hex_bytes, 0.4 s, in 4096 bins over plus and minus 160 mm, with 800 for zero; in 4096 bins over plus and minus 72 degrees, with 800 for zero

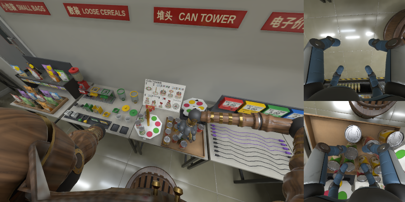R 267 819 335, 0 100 0, -60 0 80, 72, tips 0 -46 179, 45 0 179, 0 45 178, -46 0 179. L -750 907 144, 0 100 0, 89 0 45, 120, tips 0 70 179, 69 0 179, 0 -69 179, -69 0 179. Base. Camera 934, 0 76 65, 100 0 0

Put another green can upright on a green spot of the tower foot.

76879F8438057FA7C7A1F80080080080080080080080080080080080080080080080080080061F800800800800800800800800800800800800800800800
